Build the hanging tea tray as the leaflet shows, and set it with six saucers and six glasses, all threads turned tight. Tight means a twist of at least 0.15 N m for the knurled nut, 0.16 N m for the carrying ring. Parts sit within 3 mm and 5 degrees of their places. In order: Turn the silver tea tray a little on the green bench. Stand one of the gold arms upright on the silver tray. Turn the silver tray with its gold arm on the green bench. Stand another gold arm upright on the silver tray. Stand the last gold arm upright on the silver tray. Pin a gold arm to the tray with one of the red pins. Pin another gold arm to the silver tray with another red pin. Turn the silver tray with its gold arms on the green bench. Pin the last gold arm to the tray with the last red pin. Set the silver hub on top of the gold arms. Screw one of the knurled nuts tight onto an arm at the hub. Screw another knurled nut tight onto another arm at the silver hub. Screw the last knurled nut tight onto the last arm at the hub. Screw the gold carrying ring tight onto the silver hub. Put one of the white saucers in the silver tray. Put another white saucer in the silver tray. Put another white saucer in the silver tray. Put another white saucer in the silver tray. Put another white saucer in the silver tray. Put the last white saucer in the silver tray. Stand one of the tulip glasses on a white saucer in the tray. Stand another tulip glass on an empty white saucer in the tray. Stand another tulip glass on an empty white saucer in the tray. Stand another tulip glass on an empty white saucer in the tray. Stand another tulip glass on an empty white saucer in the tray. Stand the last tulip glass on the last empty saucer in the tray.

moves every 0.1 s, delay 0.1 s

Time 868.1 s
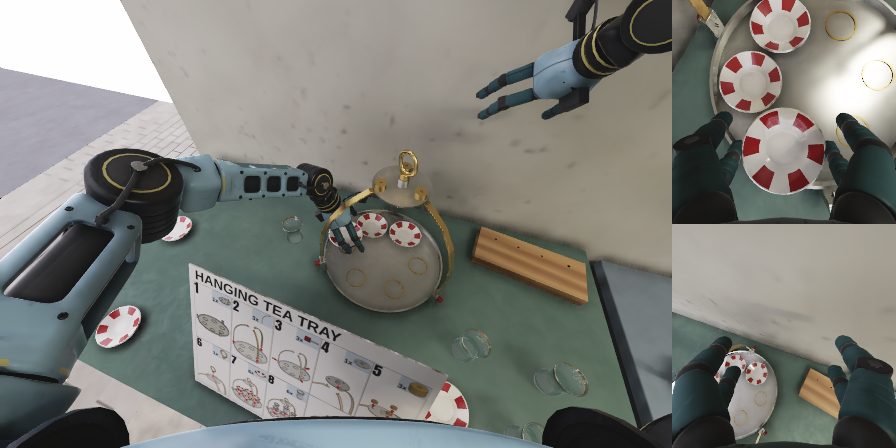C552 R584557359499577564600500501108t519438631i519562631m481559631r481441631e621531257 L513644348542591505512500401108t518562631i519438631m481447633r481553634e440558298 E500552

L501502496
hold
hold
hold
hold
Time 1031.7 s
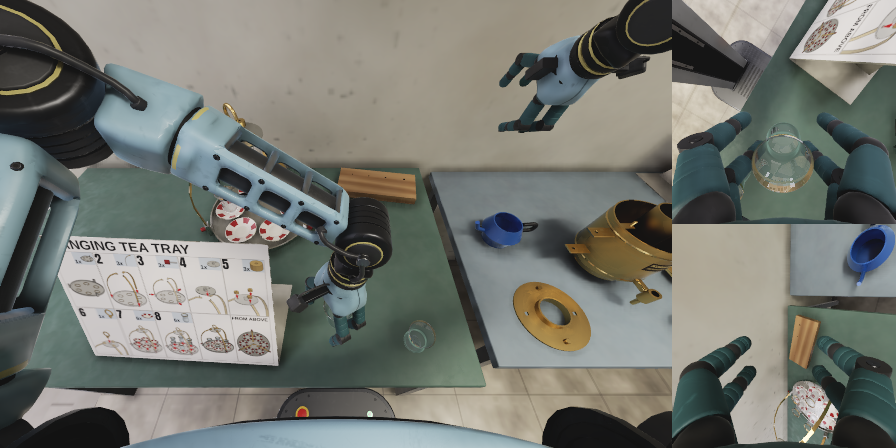C552 R583557359499577564501564423068t519458631i519542631m481540631r481460631e622538261 L499614284480597489449500586068t518542631i519458631m481472633r481526633e445523292 E500552

L474435536500529501500
L472437539500531501500
L470440542500533501500
L467448546500536501500
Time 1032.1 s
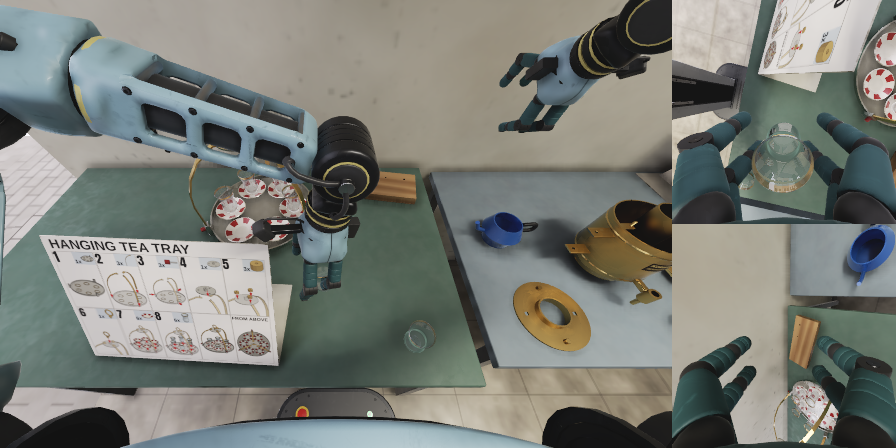C552 R584557359499577564501564423068t519458631i519542631m481540631r481460631e622538261 L491593296478597495479500598068t518542631i519458631m481472633r481526633e432516288 E500552

L464458550500539501500
L461475553501541501500
L460493554501542501500
L461515553501541502500e473519500
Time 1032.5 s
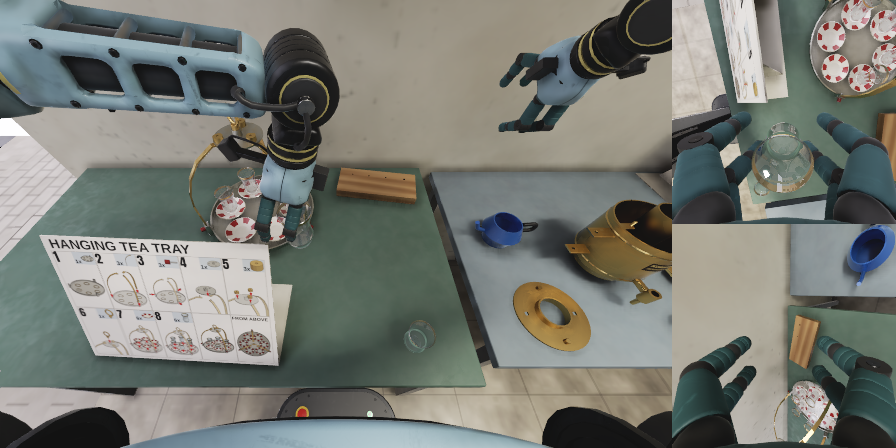C552 R584557359499577564501564423068t519458631i519542631m481540631r481460631e622538261 L480580313478597505522500597068t518542631i519458631m481472633r481526633e421516284 E500552

L463533550501539502500e476523502
L467549545501535501500e480527504
L471560539501531501500
L474567533502527500500
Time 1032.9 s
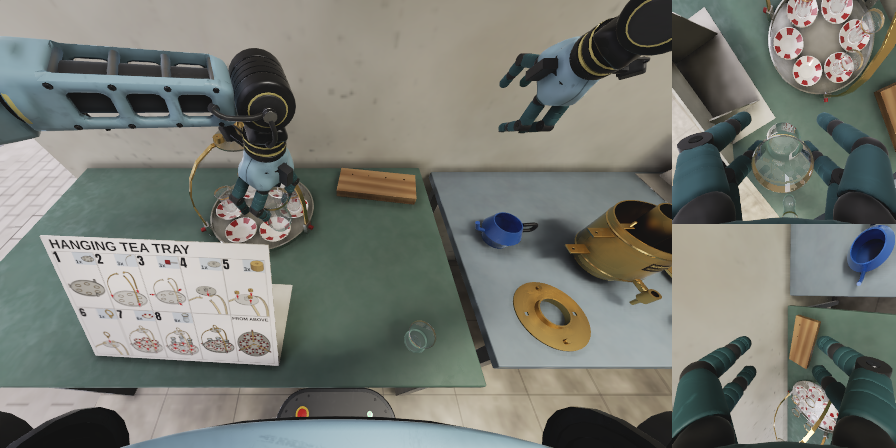C552 R584558359499577564501564423068t519458631i519542631m481540631r481460631e622538261 L469591329481597514560501580068t518542631i519458631m481472633r481526633e413523285 E500552

L477570529502524500500
L480569526502520500500
L482566525501517500500
L484557525501512500500
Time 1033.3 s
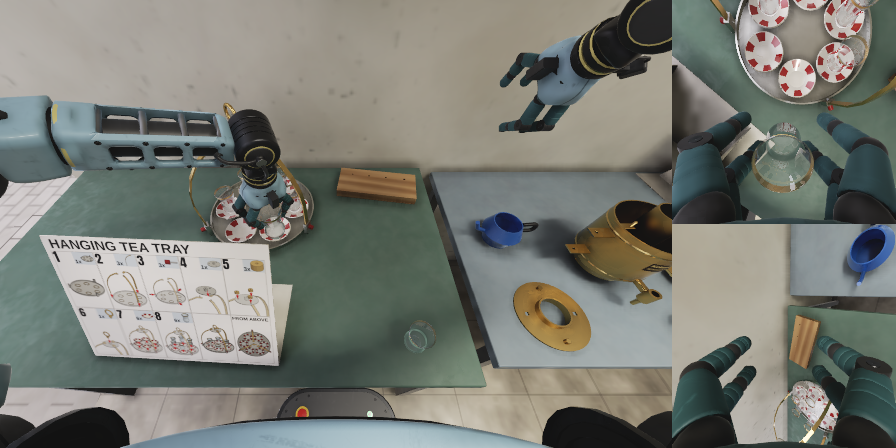C552 R584557359499577564501564423068t519458631i519542631m481540631r481460631e622538261 L462610338485597518577500563068t518542631i519458631m481472633r481526633e410534287 E500552

L486547527501509500500
L487535529
L488525531e513516509
L489518532
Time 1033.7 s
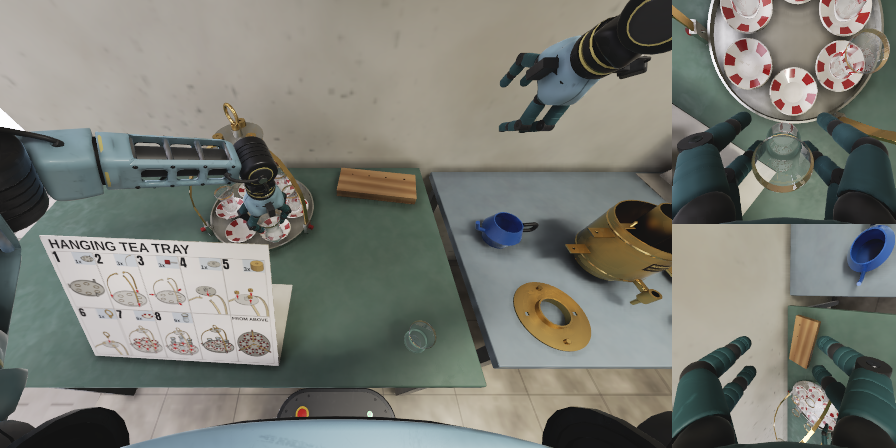C552 R584557359499577564501564423068t519458631i519542631m481540631r481460631e622538260 L457627348487597520584501554068t518542631i519458631m481472633r481526633e411543290 E500552

L489515533
L490513530
L490512527
L493509520
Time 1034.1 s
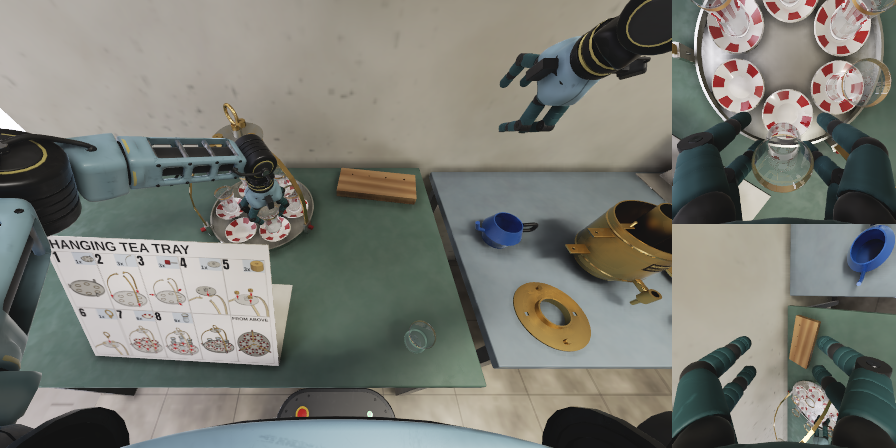C552 R584558359499577564501564423068t519458631i519542631m481540631r481460631e622538260 L454633358487597520584500554068t518542631i519458631m481472633r481526633e416548293 E500552

L494506515
hold
hold
hold
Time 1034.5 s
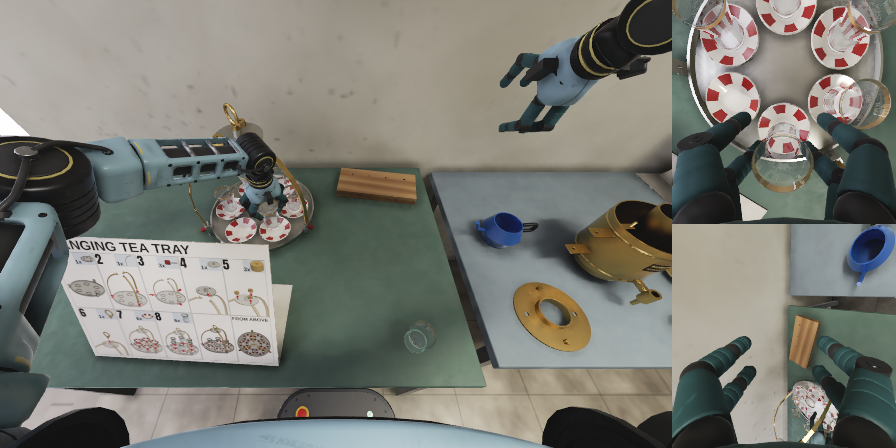C552 R584558359499577564501564423068t519458631i519542631m481540631r481460631e622538260 L452635363487597520584500554068t518542631i519458631m481472633r481526633e419551294 E500552

hold
L500500499
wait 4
L499502499
L499506499499500499500
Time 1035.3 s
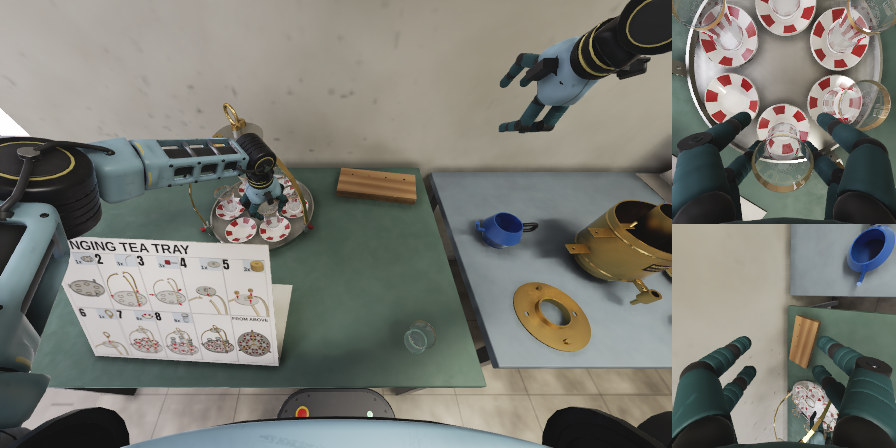C552 R584558359499577564501564423068t519458631i519542631m481540631r481460631e622538260 L452635364487597521584500554068t518542631i519458631m481472633r481526633e419551294 E500552

L499511499
L500514499498500499500
L500513500
L500511499
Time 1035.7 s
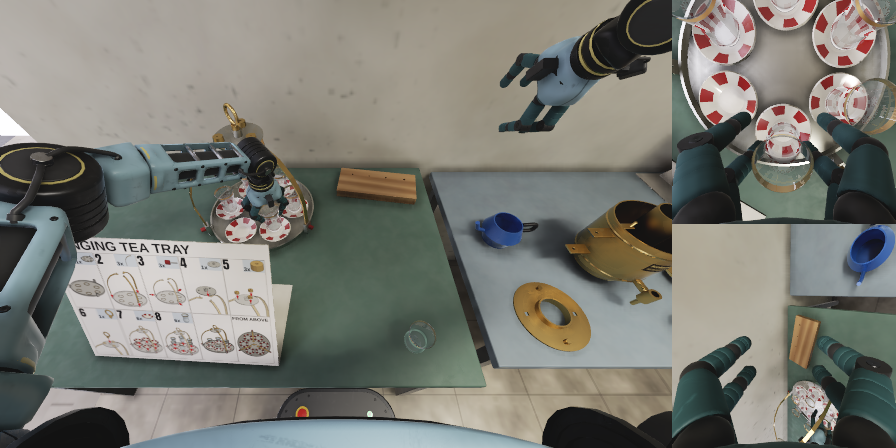C552 R584558359499577564501564423068t519458631i519542631m481540631r481460631e622538260 L453639364488597519584500554068t518542631i519458631m481472633r481526633e420553294 E500552

L499507499499500500500
hold
hold
hold
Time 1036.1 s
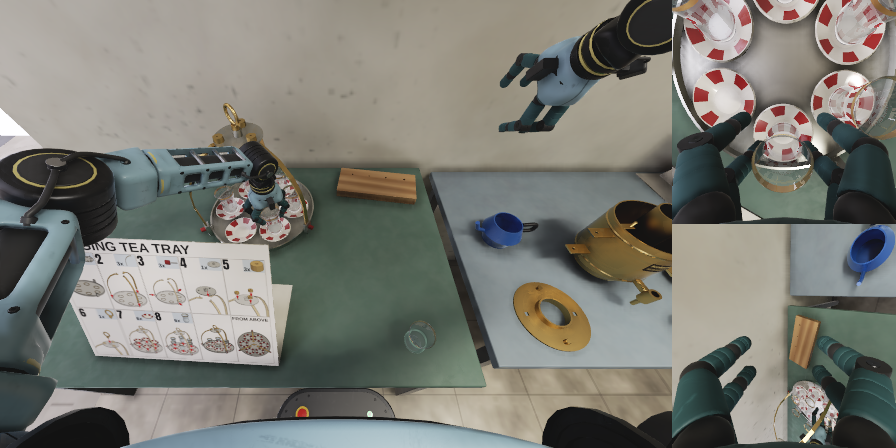C552 R584558359499577564501564423068t519458631i519542631m481540631r481460631e622538260 L452641364488598518584501554068t518542631i519458631m481472633r481526633e421555295 E500552

hold
L500500499
L500501499
L500502499
L499503499
hold
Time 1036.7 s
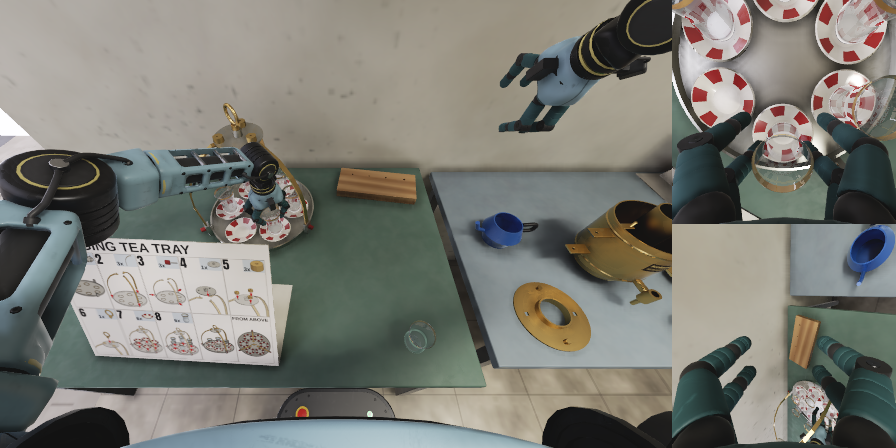C552 R584558359499577564501564423068t519458631i519542631m481540631r481460631e622538260 L453642364488598518584501554068t518542631i519458631m481472633r481526633e422555295 E500552

L499501499
hold
hold
Lm500486500r500514500
Lm500484500r500516501
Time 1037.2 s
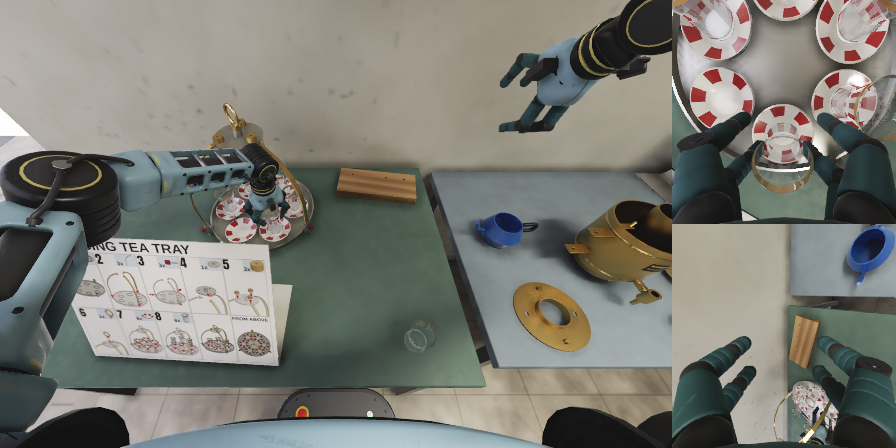C552 R584558359499577564501564423068t519458631i519542631m481540631r481460631e622538261 L453642364488598518584501554068t518542631i519458631m481472633r481526633e422556295 E500552

Lm500484500r500516501
Lm500489499r500512499
Lm500498499r500503498
Lm500502499r500500498
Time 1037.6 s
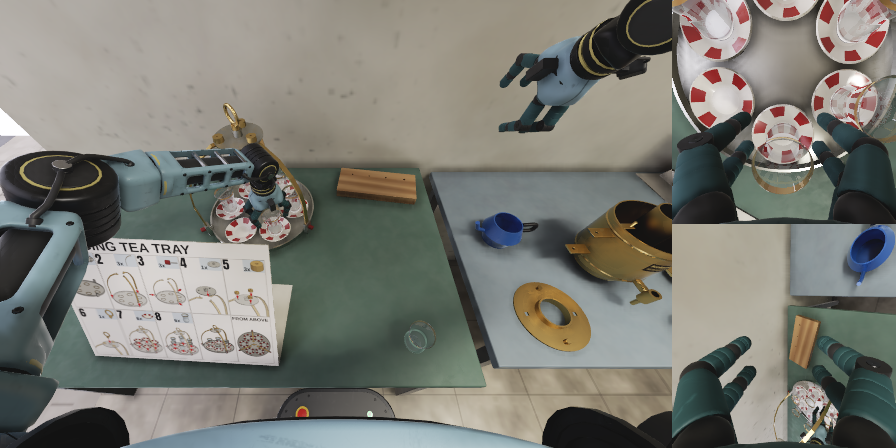C552 R584558359499577564501564423068t519458631i519542631m481540631r481460631e622538260 L453642364488598518584501554068t518542631i519458631m481456633r481542633e422556295 E500552

Lm500504499r500497499
Lm500503499r500498499
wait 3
L500500498
hold
L500500497
hold
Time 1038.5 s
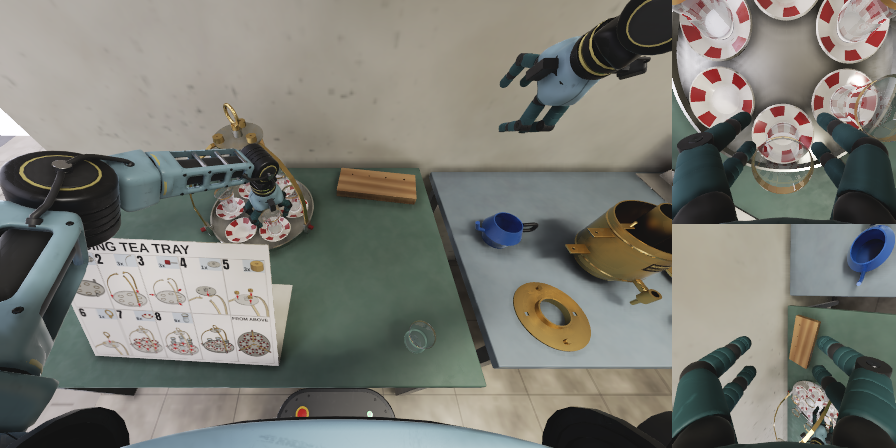C552 R584558359499577564501564423068t519458631i519542631m481540631r481460631e622538260 L453642364488598518584501554068t518542631i519458631m481460631r481540631e422556295 E500552

L500499498
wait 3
Lm500509500r500492500
Lm500513500r500488500
hold
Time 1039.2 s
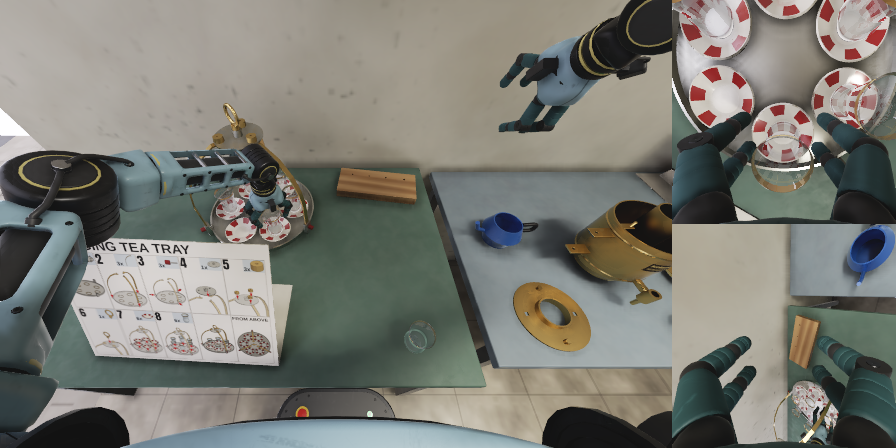C552 R584558359499577564501564423068t519458631i519542631m481540631r481460631e622538260 L453642363488598518584501554068t518542631i519458631m481461631r481539631e422556295 E500552

Lm500511500r500489500
Lm500511500r500490500
Lm500511500r500490500
Lm500512499r500490500
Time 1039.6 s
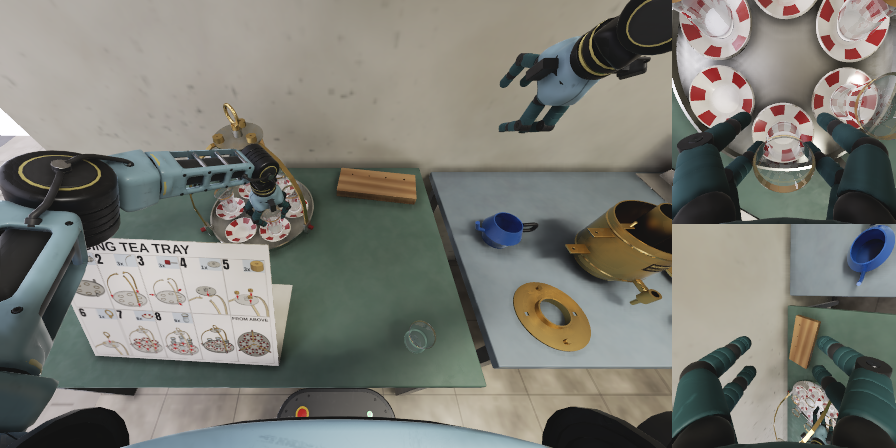C552 R584558359499577564501564423068t519458631i519542631m481540631r481460631e622538260 L453642363488598518584501554068t518542631i519458631m481472632r481528632e422556295 E500552

Lr500489499
Lm500511498
hold
Lr500489498
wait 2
L499498499
L499497500
L499496500
